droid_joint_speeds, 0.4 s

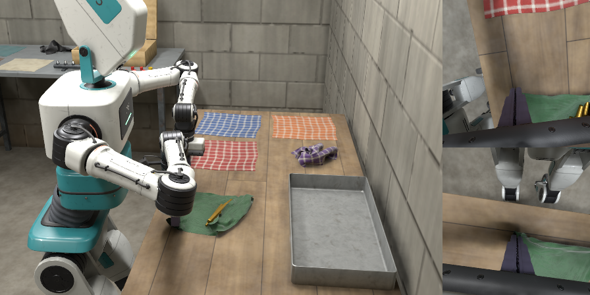R joints 79 31 -92 132 78 -91 106, 284 -86 27, 0 0 -100, 10 100 0, 2. L joints 89 44 -101 135 81 -82 -4, 298 145 28, 0 0 -100, 100 -9 0, 2. Torso joints 333. Base. Camera 432 -1441 876, -1 91 -41, 100 1 0

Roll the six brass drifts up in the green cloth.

[-0.01, 0.01, -0.01, 0.02, -0.02, 0.00, 0.01, 1.00, -0.03, 0.03, -0.02, 0.14, -0.07, -0.01, 0.12, 1.00, 0.000, 0.000, 0.000, 0.000]
